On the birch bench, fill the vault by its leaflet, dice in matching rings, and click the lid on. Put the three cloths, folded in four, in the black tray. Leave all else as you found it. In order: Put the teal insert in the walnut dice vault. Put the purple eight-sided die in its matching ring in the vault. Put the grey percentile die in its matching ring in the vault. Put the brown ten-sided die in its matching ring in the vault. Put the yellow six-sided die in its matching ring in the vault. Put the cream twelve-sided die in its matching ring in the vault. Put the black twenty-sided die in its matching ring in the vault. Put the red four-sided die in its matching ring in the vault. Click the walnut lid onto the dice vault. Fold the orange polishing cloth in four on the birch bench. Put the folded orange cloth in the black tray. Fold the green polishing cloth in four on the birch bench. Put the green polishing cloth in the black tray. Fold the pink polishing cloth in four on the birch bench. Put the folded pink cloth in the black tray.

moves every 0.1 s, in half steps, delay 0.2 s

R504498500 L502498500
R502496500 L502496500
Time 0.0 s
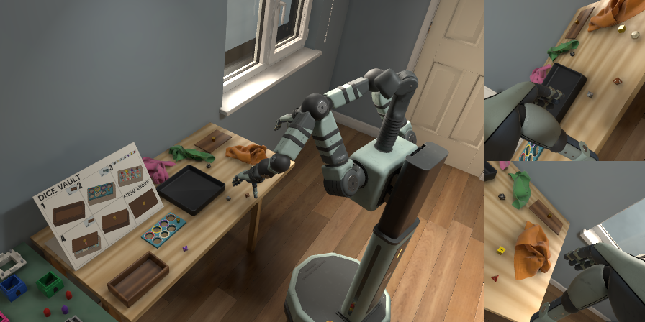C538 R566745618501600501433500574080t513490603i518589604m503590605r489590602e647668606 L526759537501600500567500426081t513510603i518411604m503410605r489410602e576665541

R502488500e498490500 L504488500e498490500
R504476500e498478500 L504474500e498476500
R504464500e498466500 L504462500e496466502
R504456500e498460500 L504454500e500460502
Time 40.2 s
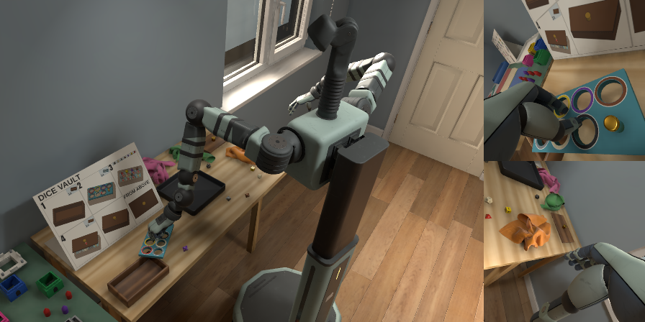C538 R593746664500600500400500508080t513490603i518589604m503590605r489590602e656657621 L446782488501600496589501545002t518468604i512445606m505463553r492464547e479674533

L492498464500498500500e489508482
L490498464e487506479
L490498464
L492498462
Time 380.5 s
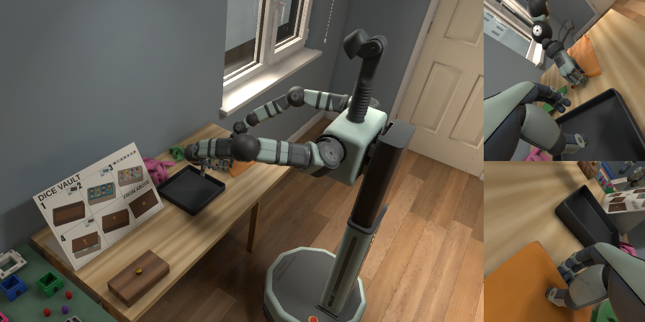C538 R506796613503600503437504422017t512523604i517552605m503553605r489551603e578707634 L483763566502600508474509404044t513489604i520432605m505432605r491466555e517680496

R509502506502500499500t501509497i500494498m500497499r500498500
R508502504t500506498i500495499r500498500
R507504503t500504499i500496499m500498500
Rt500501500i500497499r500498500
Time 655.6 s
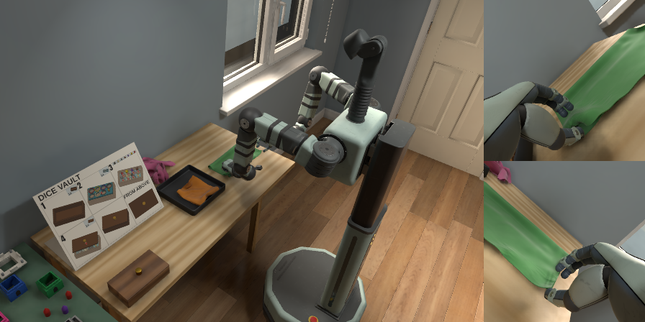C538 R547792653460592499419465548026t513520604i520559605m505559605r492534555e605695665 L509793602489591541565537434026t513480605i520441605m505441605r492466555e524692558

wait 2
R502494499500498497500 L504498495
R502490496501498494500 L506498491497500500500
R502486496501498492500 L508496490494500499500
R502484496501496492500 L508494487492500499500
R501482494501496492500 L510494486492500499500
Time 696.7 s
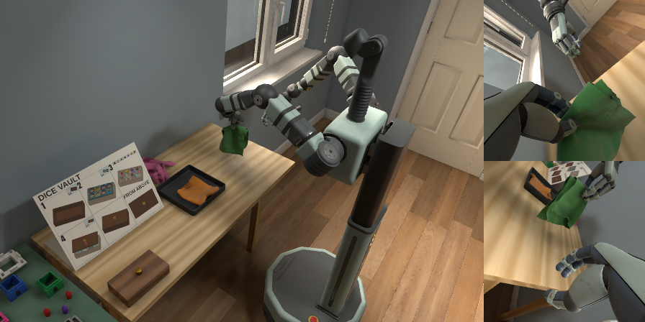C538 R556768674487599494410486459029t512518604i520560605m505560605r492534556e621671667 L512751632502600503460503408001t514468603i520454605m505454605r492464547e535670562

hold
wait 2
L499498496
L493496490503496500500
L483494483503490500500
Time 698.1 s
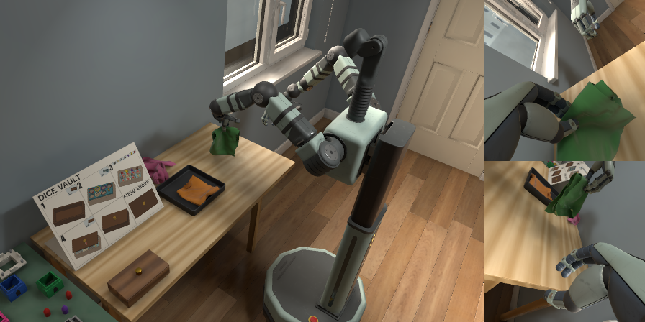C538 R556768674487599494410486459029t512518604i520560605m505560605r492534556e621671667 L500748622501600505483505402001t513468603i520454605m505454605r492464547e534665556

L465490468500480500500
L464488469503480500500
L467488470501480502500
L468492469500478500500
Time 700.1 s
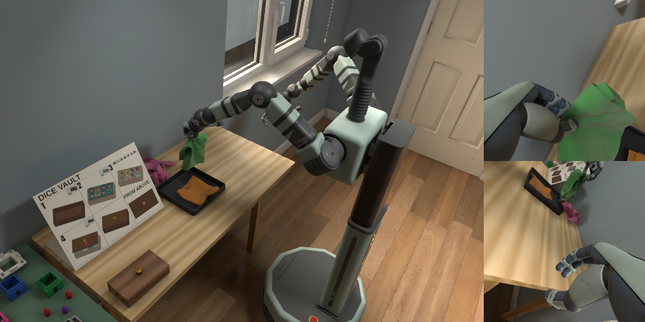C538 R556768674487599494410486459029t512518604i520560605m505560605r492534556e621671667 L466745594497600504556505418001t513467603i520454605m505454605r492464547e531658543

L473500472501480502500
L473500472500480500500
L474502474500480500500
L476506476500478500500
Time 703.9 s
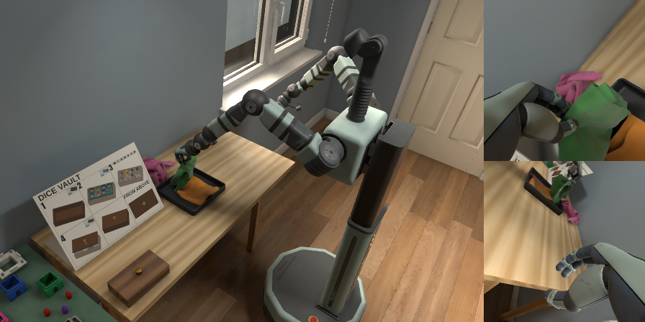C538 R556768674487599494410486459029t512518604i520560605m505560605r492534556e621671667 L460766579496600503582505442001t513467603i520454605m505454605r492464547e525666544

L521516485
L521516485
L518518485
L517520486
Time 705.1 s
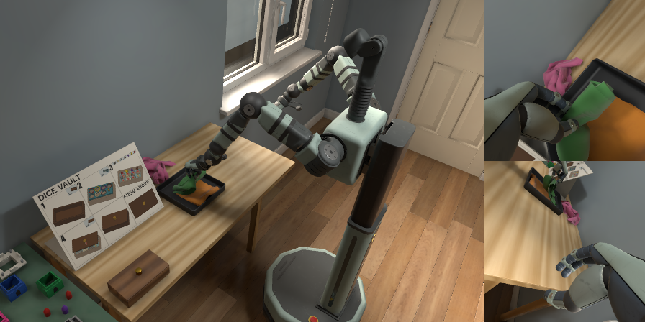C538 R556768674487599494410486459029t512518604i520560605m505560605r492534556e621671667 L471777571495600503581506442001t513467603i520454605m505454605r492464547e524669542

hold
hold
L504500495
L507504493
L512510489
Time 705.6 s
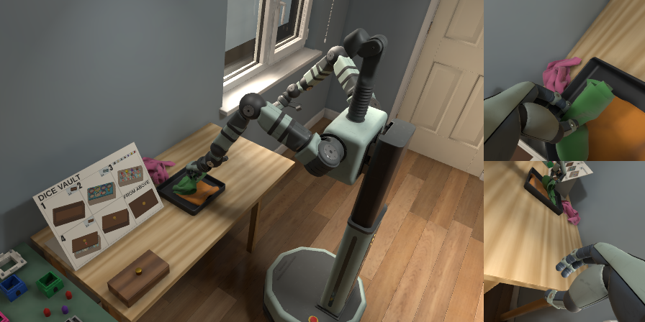C538 R556768674487599494410486459029t512518604i520560605m505560605r492534556e621671667 L472778570495600504581507442001t513467603i520454605m505454605r492464547e523669542

L515512490501500502500
L515512490
L516514489
L516514489501500502500
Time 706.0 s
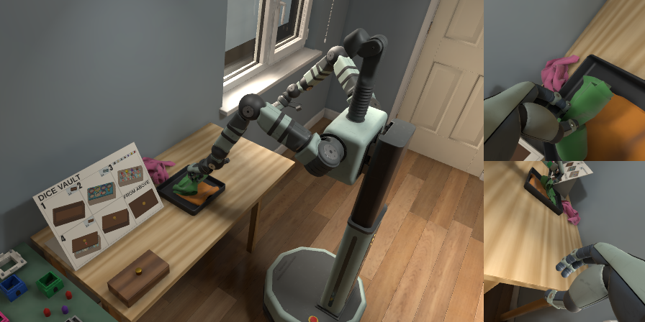C538 R556768674487599494410486459029t512518604i520560605m505560605r492534556e621671667 L473780569494600504581507442001t513467603i520454605m505454605r492464547e523670542

L516514489
L516514489
L514512488501500502500
L514514488
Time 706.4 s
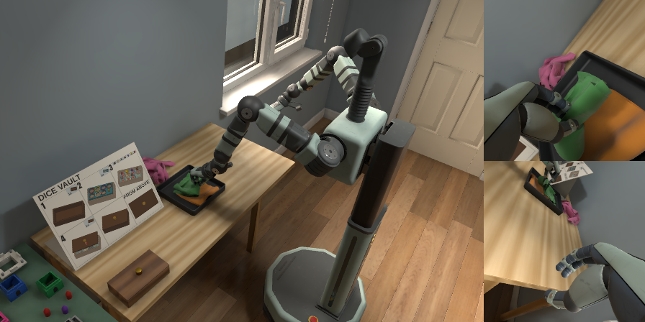C538 R556768674487599494410486459029t512518604i520560605m505560605r492534556e621671667 L477783567493600505581508442001t513467603i520454605m505454605r492464547e522672541

L515514490501500502500
L513512491
L508508494
hold
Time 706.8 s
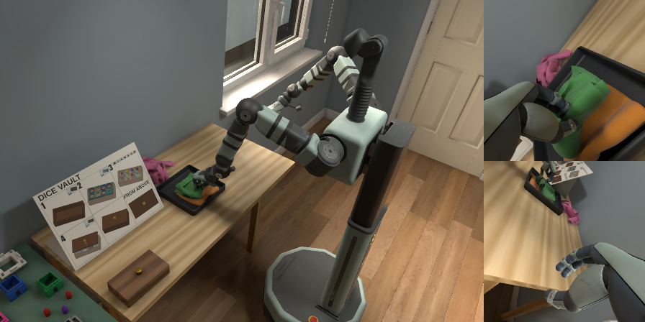C538 R556768674487599494410486459029t512518604i520560605m505560605r492534556e621671667 L479786565492600505581509443001t513467603i520454605m505454605r492464547e520674541

L503500498
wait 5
Lt501493498i499504499m500503498
L503498498t500499499i500499499m500498499r500501503
L505498497t500508501i500491500m500491500r500500505
L505498497t500513501i500488500m500488501r500500506
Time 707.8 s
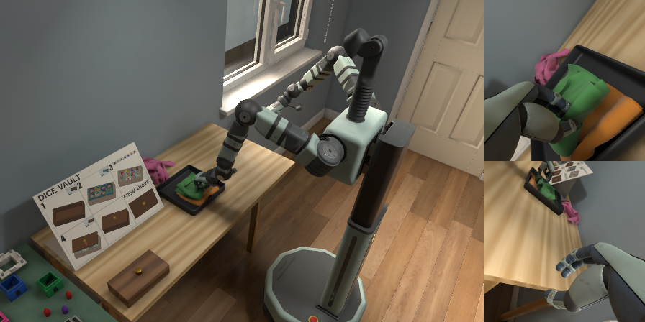C538 R556768674487599494410486459029t512518604i520560605m505560605r492534556e621671667 L480787564492600506581510443001t513467603i520454605m505454605r492464547e520675541

L504498495500502500500r500501505
hold
Lr500501502
L502498499
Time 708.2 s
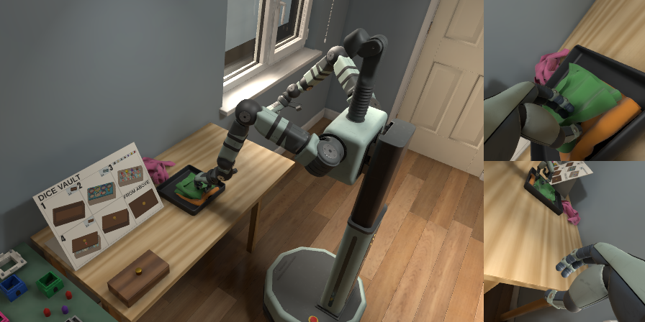C538 R556768674487599494410486459029t512518604i520560605m505560605r492534556e621671667 L481787564492600505581510442022t513478604i520443605m505443605r492465553e520674541

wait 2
L507498495499500498500
L511496492498498497500
L516494489498498497500
L520492486498500497500
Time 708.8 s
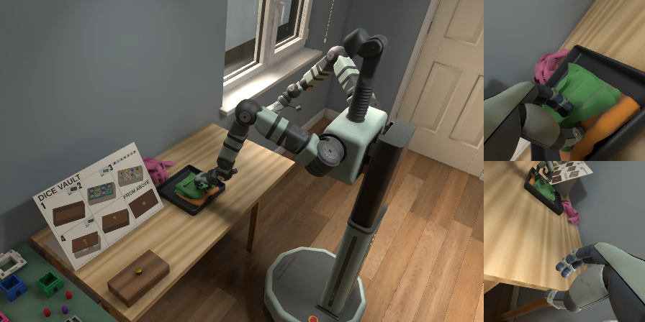C538 R556768674487599494410486459029t512518604i520560605m505560605r492534556e621671667 L482787563493600505581509442027t513480604i520441605m505441605r492466555e520674540

L520488486498500497500
L515484490
L510478493501500502500
L508474497
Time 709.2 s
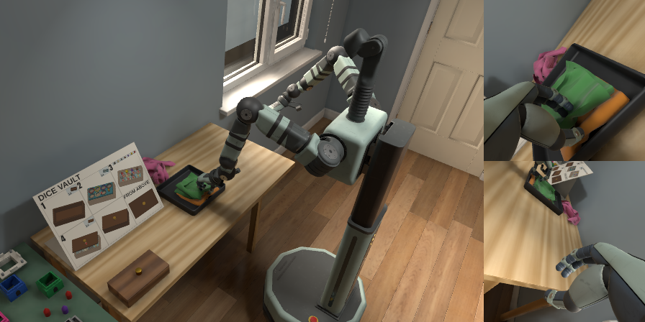C538 R556768674487599494410486459029t512518604i520560605m505560605r492534556e621671667 L485786561495600503581506442027t513480604i520441605m505441605r492466555e521671540

L504472502502500503500
L502474503503502505500
L501474504503502505500
L499474506503502505500
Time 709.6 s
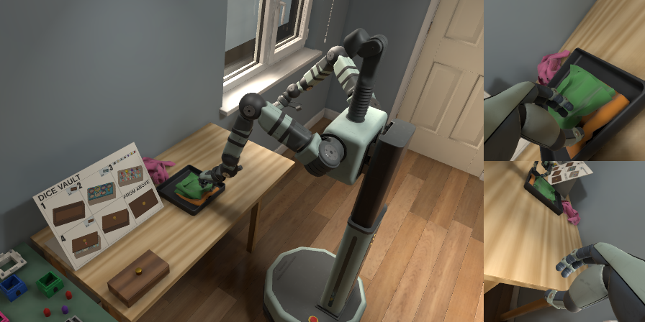C538 R556768674487599494410486459029t512518604i520560605m505560605r492534556e621671667 L486781560494600504581507442027t513480604i520441605m505441605r492466555e523667539

L499474508503502505500
L500474507503502505500
L500474507505502504500
L500474507505502504500
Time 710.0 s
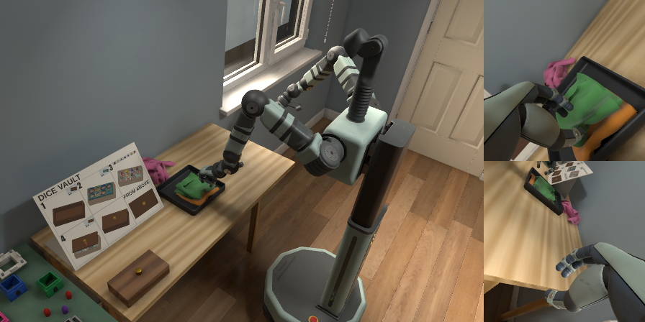C538 R556768674487599494410486459029t512518604i520560605m505560605r492534556e621671667 L486775562490599507580512441027t513480604i520441605m505441605r492466555e525663538

L499474508503502505500
L499474508503502505500
L500474507503502505500
L500476507503502505500
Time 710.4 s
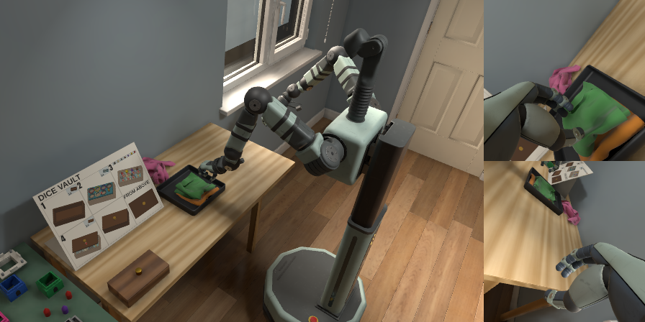C538 R556768673487599494410486459029t512518604i520560605m505560605r492534556e621671667 L486770564487599510579516441027t513480604i520441605m505441605r492466555e527660537

L501480504502502503500
L501486504501502502500
L501492502
hold
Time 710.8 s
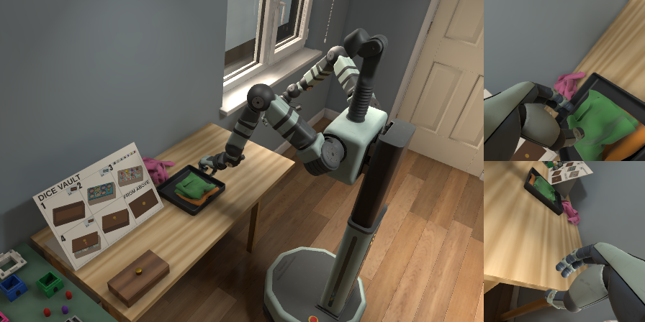C538 R556768674487599494410486459029t512518604i520560605m505560605r492534556e621671667 L485765566484598512577520440027t513480604i520441605m505441605r492466555e529657536

hold
hold
L491494509501498502500t500503500i500496500m500497500
L483490521501494502500t500505500i500494500m500495500
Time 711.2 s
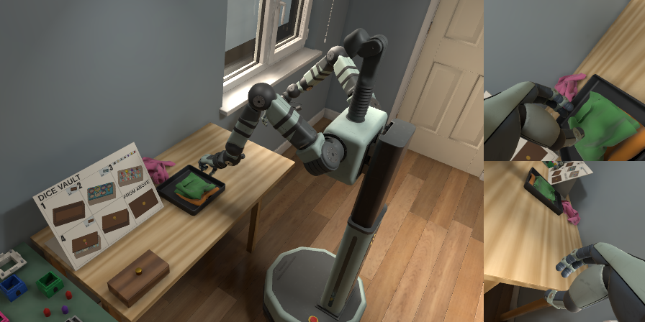C538 R556768674487599494410486459029t512518604i520560605m505560605r492534556e621671667 L485764567484598512577520440027t513480604i520441605m505441605r492466555e530656536

L475486534501490502500i500495500
L467482543501488502500
L464480547502486503500
L464480547502486503500
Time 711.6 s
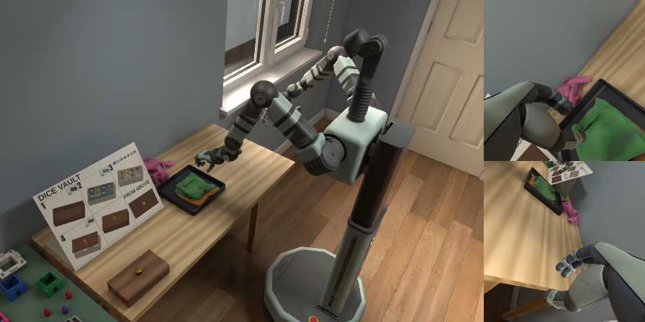C538 R556768673487599494410486459029t512518604i520560605m505560605r492534556e621671667 L481762572483598512580521444036t513485604i520436605m505437605r492466555e531656540

L464480547502486503500
L464480547501488502500
L463482545501488502500
L463484545502486503500
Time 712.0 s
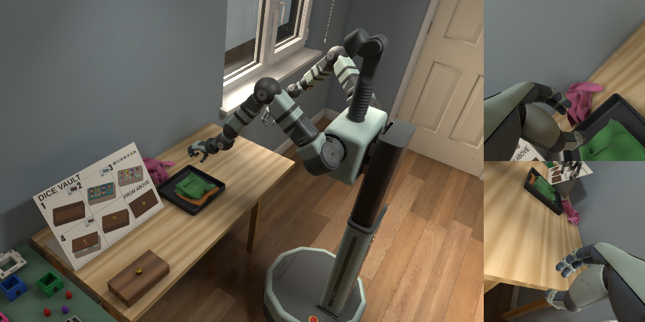C538 R556768674487599494410486459029t512518604i520560605m505560605r492534556e621671667 L472758583480597512585523452037t513485604i520436605m505436605r492466555e535656547

L462492546502486503500
L461498545502488503500
L459504543502488503500
L458506544501488504500
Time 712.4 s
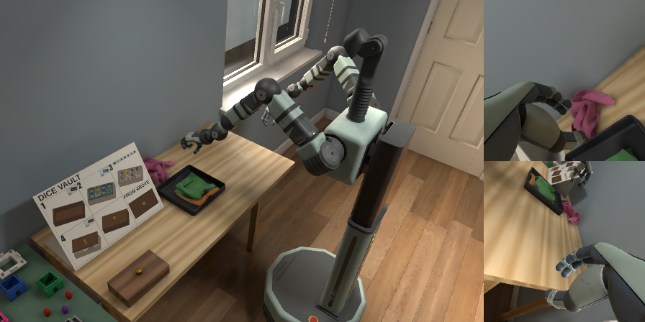C538 R556768674487599494410486459029t512518604i520560605m505560605r492534556e621671667 L464756593477597511589525461037t513485604i520436605m505436605r492466555e536660553

L459508546501486504500
L461508545502486503500
L459508543502488503500
L461506542501488504500
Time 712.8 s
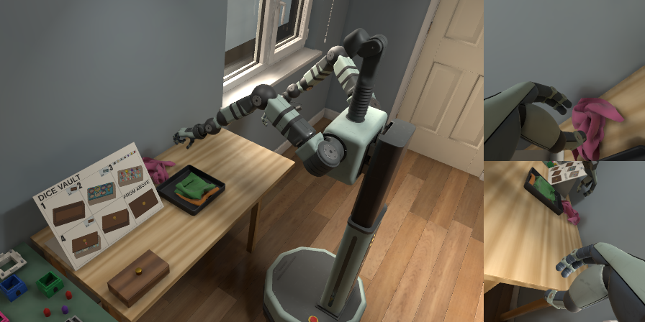C538 R556768674487599494410486459029t512518604i520560605m505560605r492534556e621671667 L455758603474596509591527470037t513485604i520436605m505436605r492466555e534669560

L469504532501490504500
L479502522501494502500
L490500510
hold
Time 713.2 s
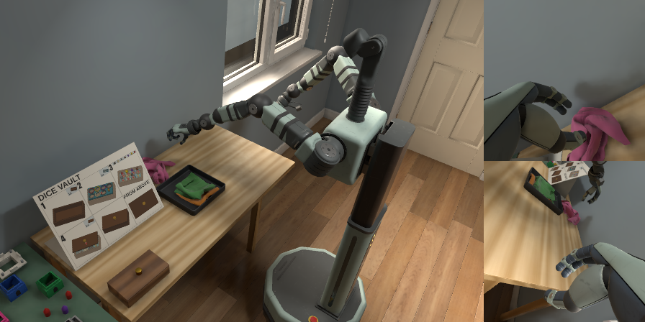C538 R556768674487599494410486459029t512518604i520560605m505560605r492534556e621671667 L447760611472596507593529477037t513485604i520436605m505436605r492466555e532681565

L502498496501500502500
hold
L500498497
L500500497
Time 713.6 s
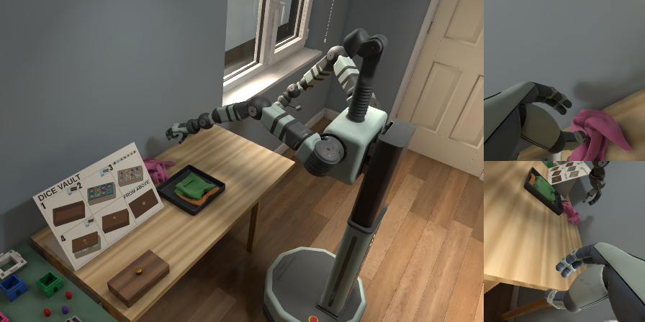C538 R556768674487599494410486459029t512518604i520560605m505560605r492534556e621671667 L446760612471596507593530478037t513485604i520436605m505436605r492466555e532684566

R500508497e497514502 L500508497e501520504
R500522497e497530502 L502522496e501534504
R500538497e496544501 L502538496e500548503
R500550497e494554502 L499550496e497558502
R500554497e493556505 L500554497e497562502
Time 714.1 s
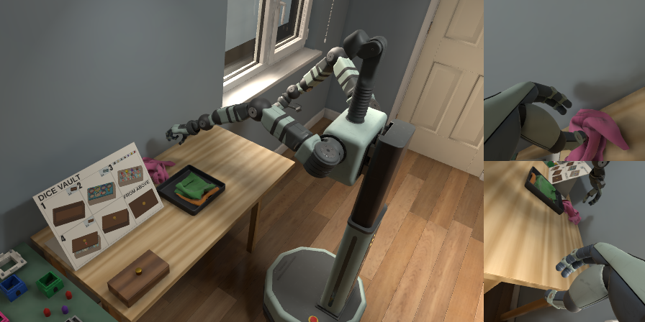C538 R556771674487599494410486459029t512518604i520560605m505560605r492534556e621673667 L446762612471595507593530478037t513485604i520436605m505436605r492466555e532687566

R500544497e497550502 L502546496e497554500
R500542497e498548501 L503542498e497552500
R502540496e497548500 L502540496e498552501
R502536496e497544500 L502538496e498550501
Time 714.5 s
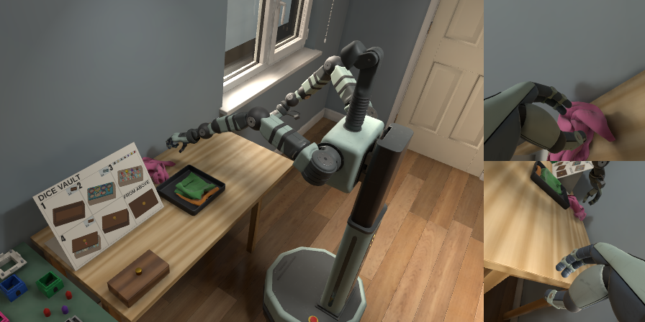C538 R556782674488599494410486459029t512518604i520560605m505560605r492534556e621684667 L446773612471596507593530478037t513485604i520436605m505436605r492466555e532697566

R500524497e500534497 L500524497e500538500
hold
hold
hold
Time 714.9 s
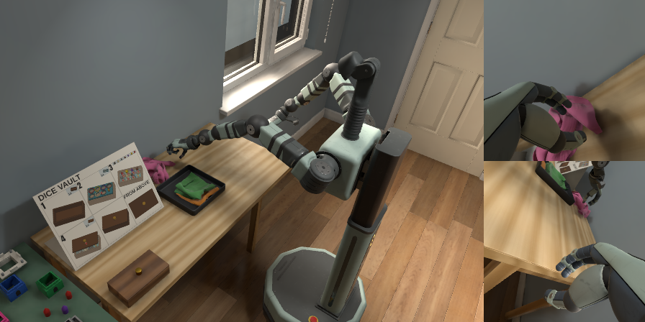C538 R556789674487599494410486459029t512518604i520560605m505560605r492534556e621692667 L446781612471596507593530478037t513485604i520436605m505436605r492466555e532705566

hold
hold
L499506498500498500500
L498510497499498498500
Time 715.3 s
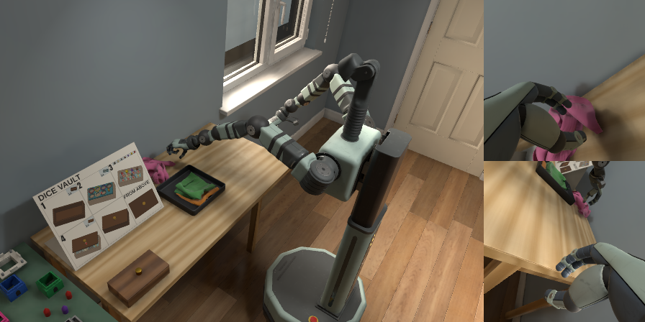C538 R556789673487599494410486459029t512518604i520560605m505560605r492534556e621692667 L446781612471595508593530478037t513485604i520436605m505436605r492466555e532705566

L496516498499496498500
L492520499500496497500
L493524500499496496500
L492524499498496497500
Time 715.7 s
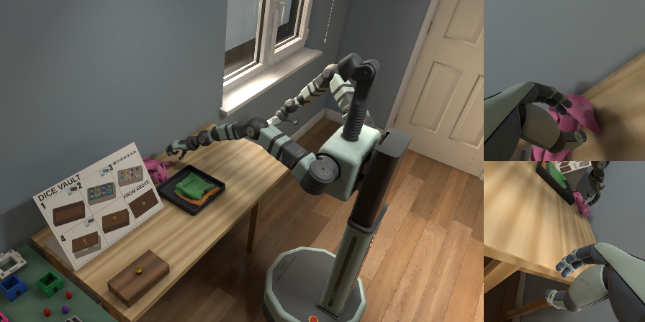C538 R556789674487599494410486459029t512518604i520560605m505560605r492534556e621692667 L445783612472596506593529479037t513485604i520436605m505436605r492466555e532708567

L493522500499496498500
L494522499500496497500
L496522498
L498522497
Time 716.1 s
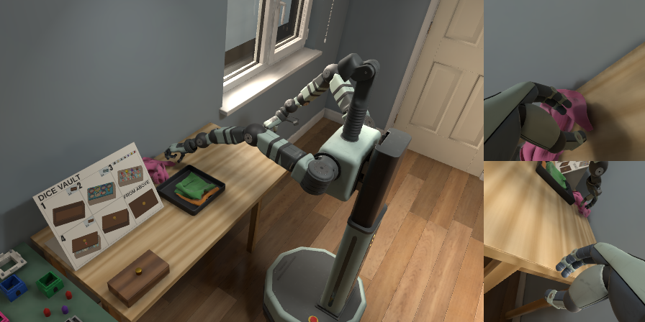C538 R556789674487599494410486459029t512518604i520560605m505560605r492534556e621692667 L443788613474597505595526482037t513485604i520436605m505436605r492466555e531716567

L499516496499500498500
L502512496
hold
hold
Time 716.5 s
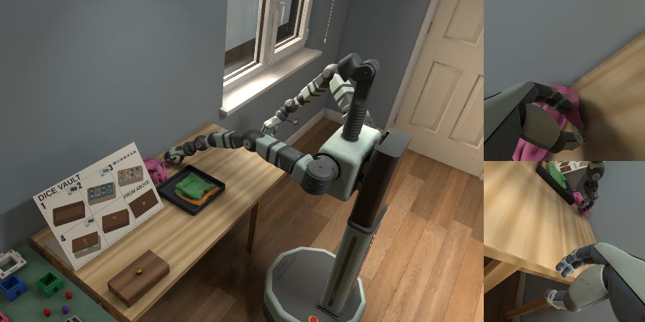C538 R556789674487599494410486459029t512518604i520560605m505560605r492534556e621692667 L442793613476597504595525483037t513485604i520436605m505436605r492466555e530723567

hold
L502498496
hold
L502500496
L500502497
L499504496
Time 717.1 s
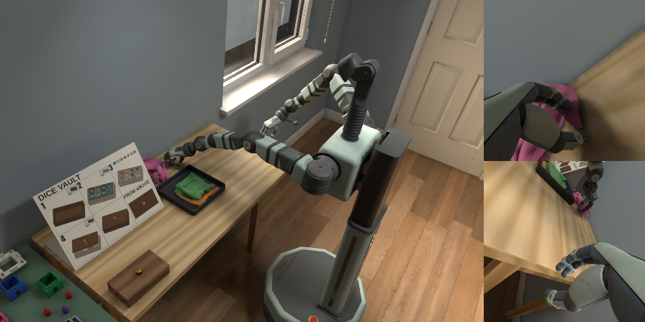C538 R556789674487599494410486459029t512518604i520560605m505560605r492534556e621692667 L442794613476597504595524483037t513485604i520436605m505436605r492466555e530724567

L501504494
L502504496
L502504496
L502506496
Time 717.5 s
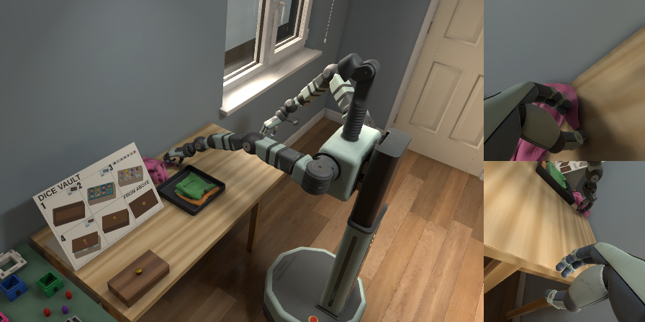C538 R556789674487599494410486459029t512518604i520560605m505560605r492534556e621692667 L442795613476597504595524483037t513485604i520436605m505436605r492466555e530725567

hold
hold
hold
hold
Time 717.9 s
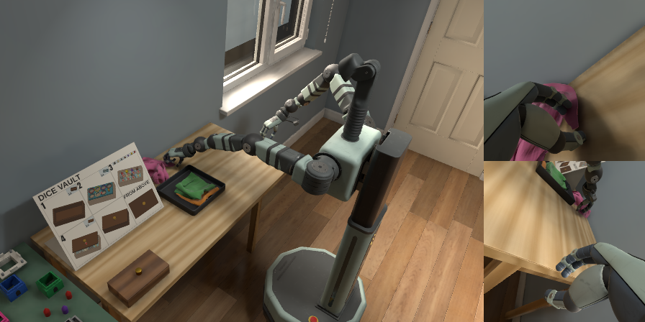C538 R556789674487599494410486459029t512518604i520560605m505560605r492534556e621692667 L442795613476597504595524483037t512485604i520436605m505436605r492466555e530727567

Lt500497500i500503500m500504499
L499504496t500493500i500506500m500508499
L498504497t500489500i500509500m500510500
L495504496t500489500i500511500m500509500
Lt501496499i500502499m500502499
L499500496t501490497i499505499m500505498r500500498
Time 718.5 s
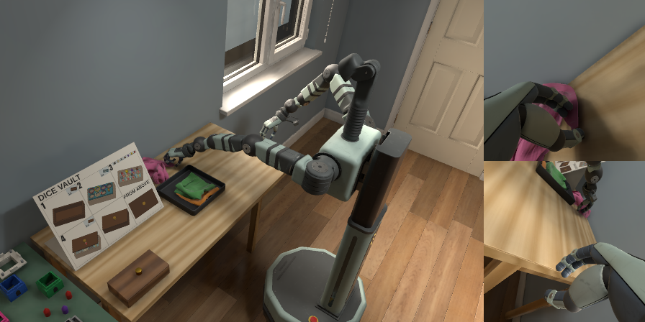C538 R556790674487599494410486459029t512518604i520560605m505560605r492534556e621692667 L441795613476597504595524483025t512479604i520441605m505443605r492466555e530728566

L498500497t502485495i499507498m499507497
L498500497r500500498
L499500496t501492498r500500498
L498500497i499504499m500503500r500500498
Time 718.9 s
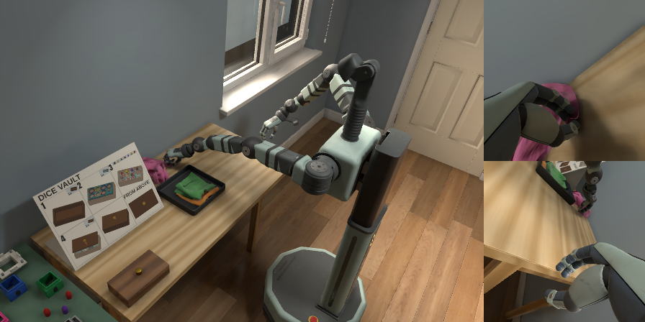C538 R556789674487599494410486459029t512518604i520560605m505560605r492534556e621692667 L440796613476597504595524483005t513467602i519449604m505450603r492466554e530731566

L498504497t500495499r500500498
L500504497t500495498i499505499m500504499r500500498
L502502496t500495498m500503499r500500498
Lt500498499i500503499m500502500r500500498
